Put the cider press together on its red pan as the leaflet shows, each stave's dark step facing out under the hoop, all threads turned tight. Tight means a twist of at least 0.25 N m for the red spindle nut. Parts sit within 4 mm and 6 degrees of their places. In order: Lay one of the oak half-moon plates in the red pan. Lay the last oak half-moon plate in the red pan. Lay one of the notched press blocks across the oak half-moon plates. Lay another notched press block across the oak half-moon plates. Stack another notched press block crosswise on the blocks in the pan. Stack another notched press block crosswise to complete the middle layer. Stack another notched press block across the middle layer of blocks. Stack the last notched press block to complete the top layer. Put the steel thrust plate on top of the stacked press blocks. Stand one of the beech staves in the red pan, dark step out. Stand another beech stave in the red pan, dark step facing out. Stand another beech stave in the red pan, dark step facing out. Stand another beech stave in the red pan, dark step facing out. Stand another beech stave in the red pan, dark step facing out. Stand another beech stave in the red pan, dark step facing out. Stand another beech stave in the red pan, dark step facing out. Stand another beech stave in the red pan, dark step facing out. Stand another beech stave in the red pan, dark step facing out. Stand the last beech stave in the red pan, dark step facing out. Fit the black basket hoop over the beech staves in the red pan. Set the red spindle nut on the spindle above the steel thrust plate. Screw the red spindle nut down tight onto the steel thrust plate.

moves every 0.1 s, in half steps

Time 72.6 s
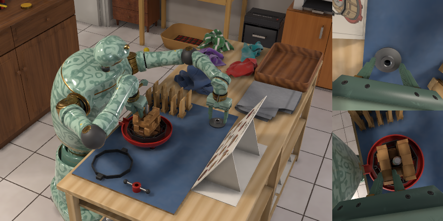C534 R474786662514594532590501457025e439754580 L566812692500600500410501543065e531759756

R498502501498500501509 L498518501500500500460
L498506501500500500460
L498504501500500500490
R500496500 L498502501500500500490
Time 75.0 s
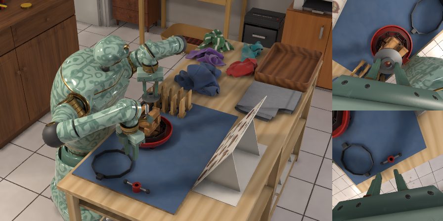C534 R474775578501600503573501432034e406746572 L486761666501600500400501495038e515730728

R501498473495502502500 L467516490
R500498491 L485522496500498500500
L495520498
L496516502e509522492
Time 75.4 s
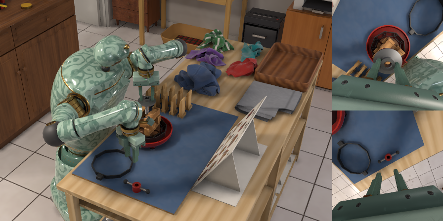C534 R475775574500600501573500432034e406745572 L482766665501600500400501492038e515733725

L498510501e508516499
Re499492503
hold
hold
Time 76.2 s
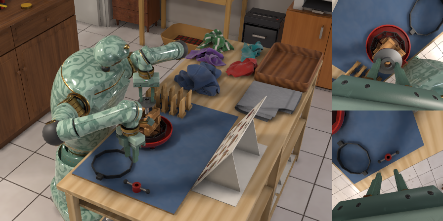C534 R475775574500600500573500432034e406744573 L482767665501600500400501492038e516735724

hold
L498498501
L496502502
L495506502501500502500
L495506502
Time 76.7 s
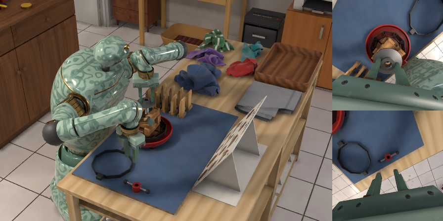C534 R475775574500600500573500432034e406744573 L482768665500600500400500492038e516736724

L496508502
L498508501
L498508501
L499508503
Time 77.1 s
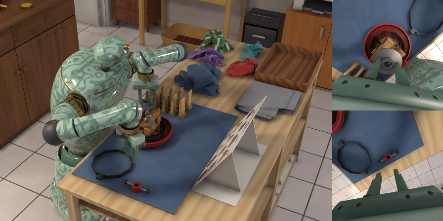C534 R475775574500600500573500432034e406744573 L481770665500600500400500492038e517738724

L498510501
L497510499
L498508501
L496508502
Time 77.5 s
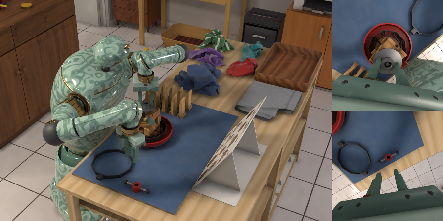C534 R475775574500600500573500432034e406744573 L482773665500600500400500492038e518739724

L498508501
L497508499
L498508501
L496510502
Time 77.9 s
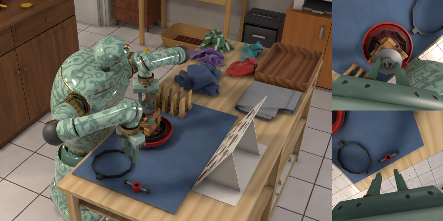C534 R475775575500600500573500432034e406744573 L482775665500600500400500492038e518741724

L497510499
L497508499
L496508502
L496508502
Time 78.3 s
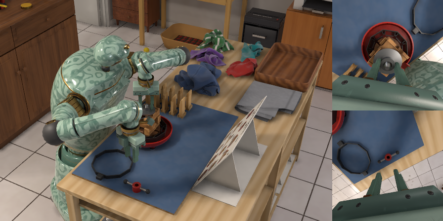C534 R475775575500600500573500432034e406744573 L482778665500600500400500492038e519743723

hold
L497500499
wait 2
L498496501
hold
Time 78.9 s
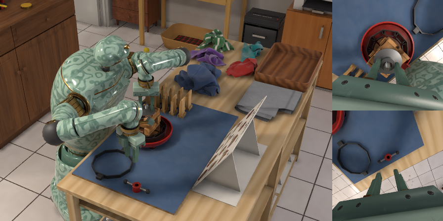C534 R475775574500600500573500432034e406744573 L482779665500600500400500492038e519743723

hold
hold
L498498501500500500512
L498500501
hold
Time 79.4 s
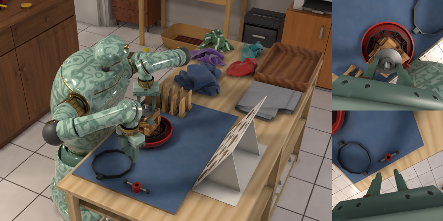C534 R475775574500600500573500432034e406744573 L482779665500600500400500492050e519743723

L498492501
L498480501
L498476501
L498478501
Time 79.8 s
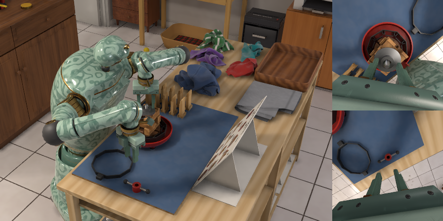C534 R475775574500600500573500432034e406744573 L481776665500600500400500492050e519741724

L504468505500496500500
L512452512500490500500
L526452530500480500500
L546462550499466498510
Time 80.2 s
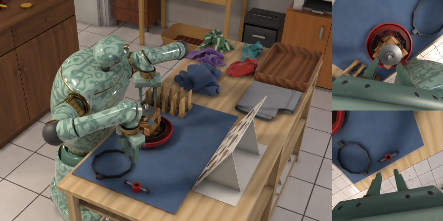C534 R474775574500600500573500432034e406744573 L484767668500600500401500484050e518736728

L565486568500452500500
L577510580500442500500
L582530586502438499500e538540597
L582538588502438499500
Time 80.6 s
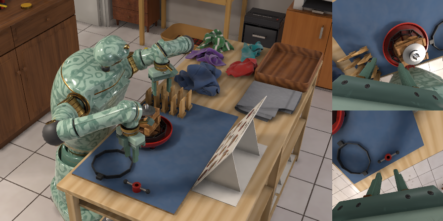C534 R475775574500600500573500432034e406744573 L498767682500600499412500452060e525740747

L582542586502440499500
L580546587502440499500
L568546575502446499500
L555546561502456499500
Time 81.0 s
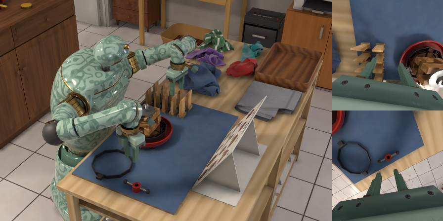C534 R475775575500600500573500432034e406744573 L517778701500600499445499416060e527749768

L537538539501472497500
L517528519501488497500
L503522507
L499522503
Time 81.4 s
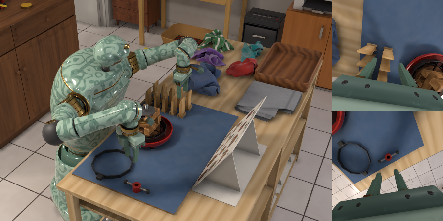C534 R475775574500600500573500432034e406744573 L522785707500600500457500410060e527754775

L498518501
L500508500500500500500
hold
hold
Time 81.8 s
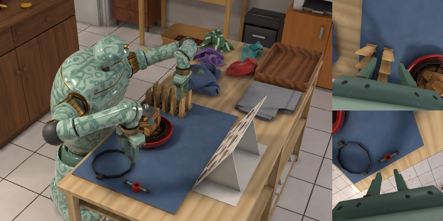C534 R475775574500600500573500432034e406744573 L522787707500600500457500410060e527756775

hold
L498510501
L500524500
L500536500500502500500
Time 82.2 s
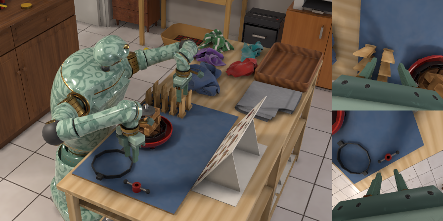C534 R475775574500600500573500432034e406744573 L522791706500600500457500410060e528757775

L500542500
L498540501
L498530501500500500460
L498516501500500500460
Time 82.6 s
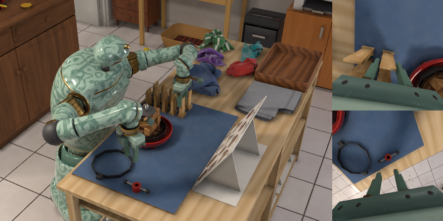C534 R475775575500600500573500432034e406744573 L522798706500600500456500410036e528762776

L498504501499500498460
L498502501499500498490
L498498501500500500490
L500486500501500502490
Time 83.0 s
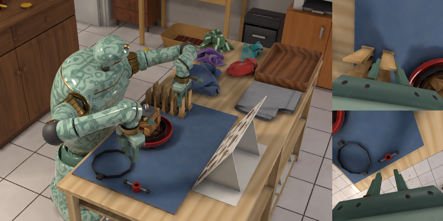C534 R475775575500600500573500432034e406744573 L522798706501600500456500410036e528762776

L500472500
L498470501
L498474501499502498500
L495470493500514500500
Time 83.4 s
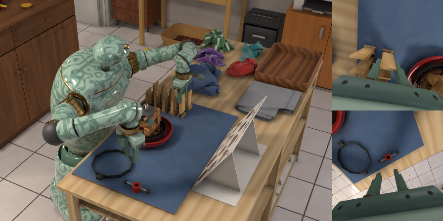C534 R475775575500600500573500432034e406744573 L522792706501600500454500411036e528759775

L489464485500530500500
L481466471500556500500
L474472461500576500500
L469478455501590502500
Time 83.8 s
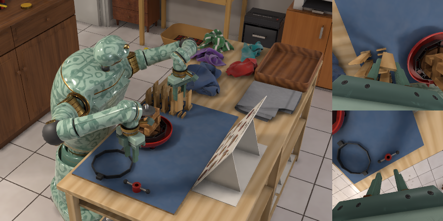C534 R475775574500600500573500432034e406744573 L517786699501600500420501441036e528752769

L466478452499598503500e502478449
L464478453498600501500
L465478450498600501500
L465478450500600500500
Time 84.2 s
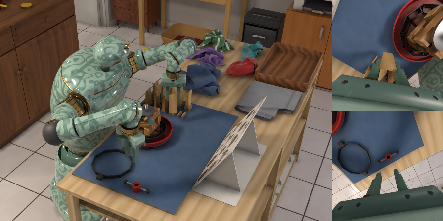C534 R475775575500600500573500432034e406744573 L510781689500600500401500511036e528746758

L465478450500600500500
L466478452500600500500
L466480454500596500500
L472490462498578501500
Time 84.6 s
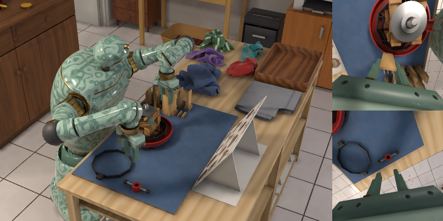C534 R475775574500600500573500432034e406744573 L503777678501600500432500574036e524739746

L479502472498560501500
L488514483500536500500
L494522492500518500500
L497524497
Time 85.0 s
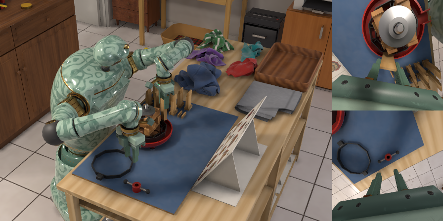C534 R475775574500600500573500432034e406744573 L501781675501600500452500588036e524739742

L498520501498502501500
L499512503
hold
L498498501
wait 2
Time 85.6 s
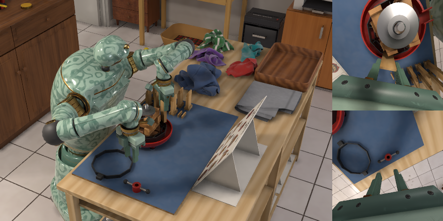C534 R475775574500600500573500432034e406744573 L501783675500600499452501588036e525741742

hold
L496500500
L492502497502500499500
L491504495
L491504495
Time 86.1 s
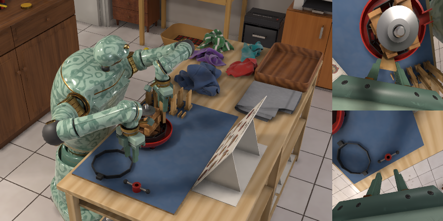C534 R475775574500600500573500432034e406744573 L499784674501600500452500588036e524741741

L493506499
L496508500
L498510501
L500510500
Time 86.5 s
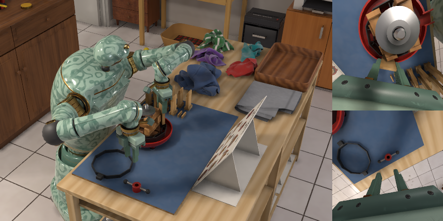C534 R475775574500600500573500432034e406744573 L499786674501600500452500588036e525742740

L500510500
L498510501e505514496
L498510501
L498510501
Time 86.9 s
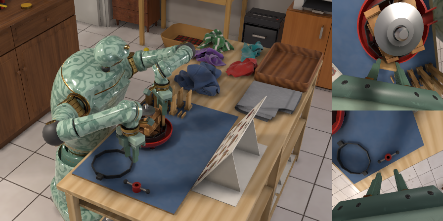C534 R475775574500600500573500432034e406745573 L499788674501600500452500588036e525745740

L498510501
L498510501
L498510501
L498508501
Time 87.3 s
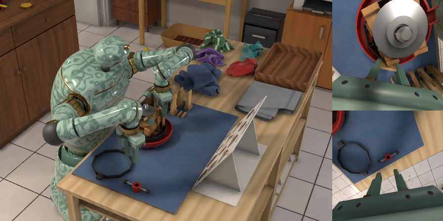C534 R475775574500600500573500432034e406745573 L499791674501600500452500588036e526746740

hold
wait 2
L500498500500500500500
hold
L498500501
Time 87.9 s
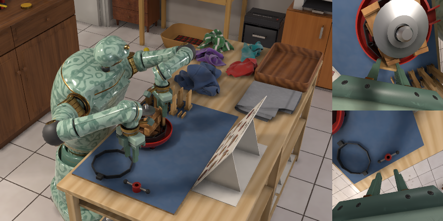C534 R475775574500600500573500432034e406745573 L499791674501600500452500588036e526746740

hold
L498500501500500500511
hold
hold
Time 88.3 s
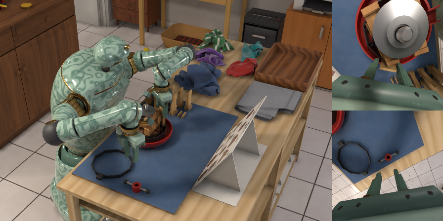C534 R475775574500600500573500432034e406745573 L499791674501600500452500588047e526746740

hold
L498492501
L498482501
L499468503
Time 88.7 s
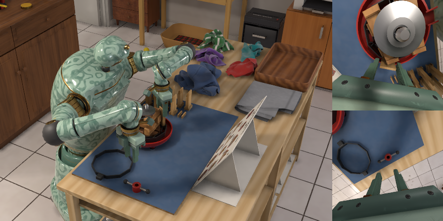C534 R475775574500600500573500432034e406745573 L499788674501600500452500588047e526745740

L501458502
L500458500
L498470501501500502500
L500476500
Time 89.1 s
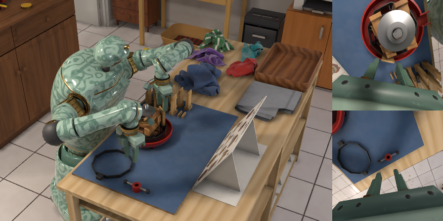C534 R475775574500600500573500432034e406745573 L499781674500600500452500588047e524740740

L500464500
L498448501
L498434501
L500434500
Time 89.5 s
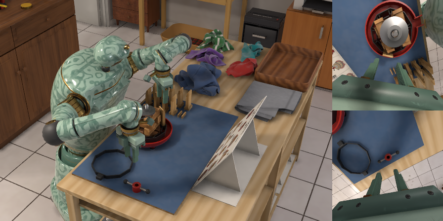C534 R475775574500600500573500432034e406745573 L499769674500600500452500588047e520734740

L500450500
L500472500
L498488501
hold
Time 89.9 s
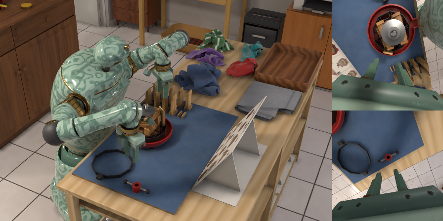C534 R475775574500600500573500432034e406745573 L499764674500600501452500588047e518729740

hold
hold
B499497500
B498491500
B496483500
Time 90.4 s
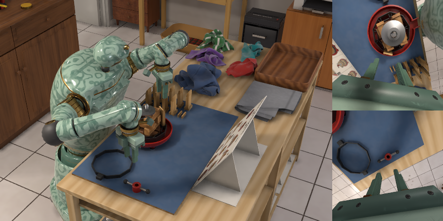C534 R474775573500600500573500432034e405745571 L498764673500600500452500588047e516729739

B493475500
B491467500
B490461500
B489456501
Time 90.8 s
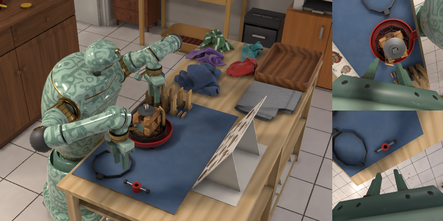C534 R464775563500600500573500432034e396745561 L489764662500600500452500588047e507729728

B488452501
B487449500
B486447500
B486445500
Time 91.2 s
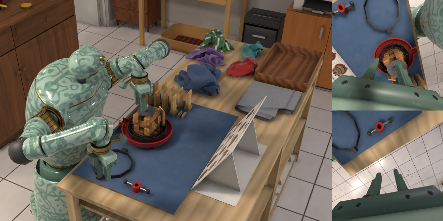C534 R450775546500600500573500432034e381745544 L474764645500600500452500588047e493729712

B486446500
B486448500
B487451500
B489456500
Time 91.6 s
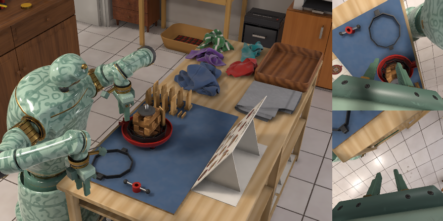C534 R435775528500600500573500432034e366745526 L459764627500600501452500588047e478729694

B490462500
L502500504498500501500 B492467501
B494475500
B495483500
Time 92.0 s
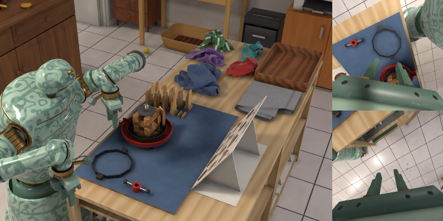C534 R426775517500600500573500432034e357745515 L450764616500600500452500588047e469729683

B497490500
hold
hold
hold
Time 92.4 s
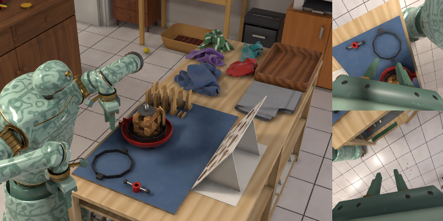C534 R424775515500600500573500432034e355745513 L448764614500600500452500588047e467729681

hold
hold
R498494501 L498494501
R496480502e495482504 L497482503e488474507
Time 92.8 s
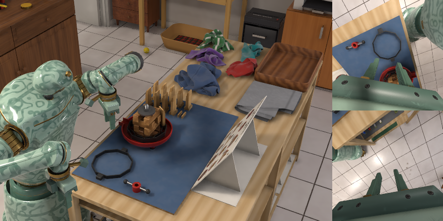C534 R424775515500600500573500432034e355744513 L448763614500600500452500588047e467729681

R495464504499500498500e493462510 L495464502499500498500e477450512
R493448505e492448512 L493450503e471438513
R496442502e496440515 L495444504e469436509
R500444500e498440516 L501444502e471440508
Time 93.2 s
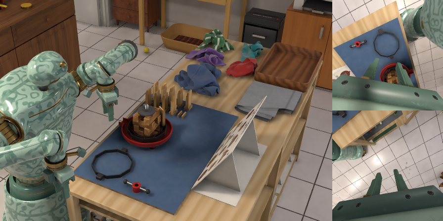C534 R424763515501600500573500432034e354734516 L447752615501600500452501588047e461717684

R500450500e497446514 L500450500e475446507
R500456500e497450512 L500456500e478450505
R500458500e497448512 L500456500e478450505
R500458500e499450513 L503458501e480452504
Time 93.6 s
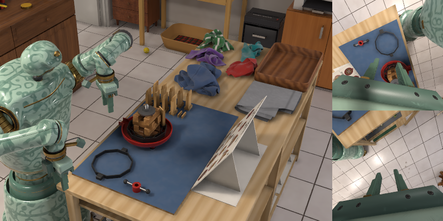C534 R424754515501600500573500432034e354722519 L448742615500600500452501588047e456705685

R502462499500500500500e500454511 L503464501e484458503
R502476499e501460508 L502474499e487464501
R502492499e500478504 L502490499501500502500e494480501
R502500499500500500500
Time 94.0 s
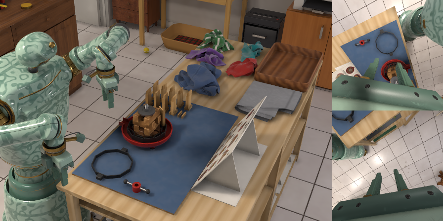C534 R424750515500600500573500432034e354714521 L448739615499600500452500588047e453698685

L502500499500500500500
hold
hold
E501499
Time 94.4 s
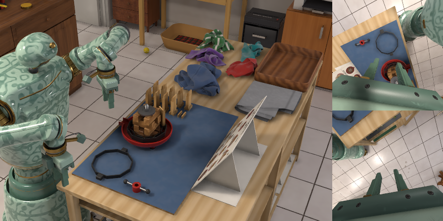C534 R424750515500600500573500432034e354714521 L448738614500600500452500588047e453698685

E517489
E545471
E575451
E593439
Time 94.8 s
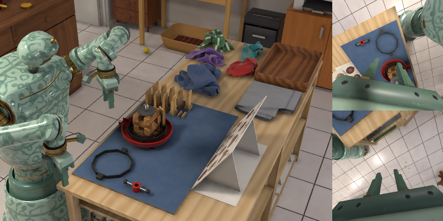C534 R424750515500600500573500432034e354714521 L448738614500600500452500588047e453698685

E589441
E565458
R498498502
hold
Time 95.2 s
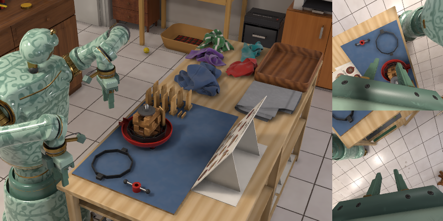C534 R424750515500600500573500432034e354714521 L448738614500600500452500588047e453698685

hold
hold
hold
hold
L505506516500490500513
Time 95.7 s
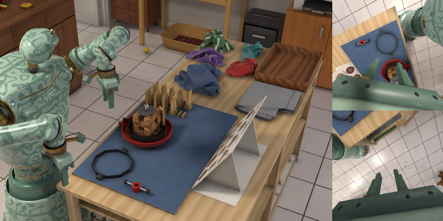C534 R424750515500600500573500432034e354714521 L448739615500600500452500588047e453698685

L512512535500480500500
L522522564500466500500
L530528586500452500500
L539536603500440500500
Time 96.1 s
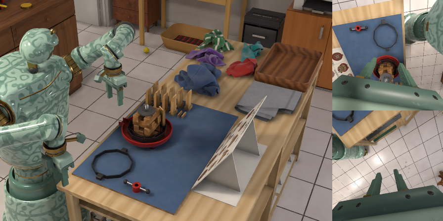C534 R424750515500600500573500432034e354714521 L454744629500600499428500570060e457701698

L542540613500434500500
L542542617502432500500
L542542617502432500500
L542542617502432500500
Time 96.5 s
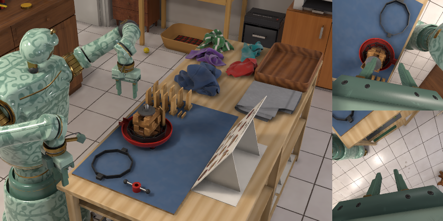C534 R424750515500600500573500432034e354714521 L464753654500600499404500527060e459710722

L542540617502432498500
L544540619502432498500
L544542617502432500500
L544542617502432500500
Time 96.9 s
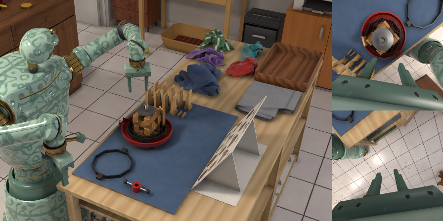C534 R424750515500600500573500432034e354714521 L473762678500600499403500477060e453721744

L544542617502432500500
L542542617502432498500
L542542615504432498500
L544542617504432498500
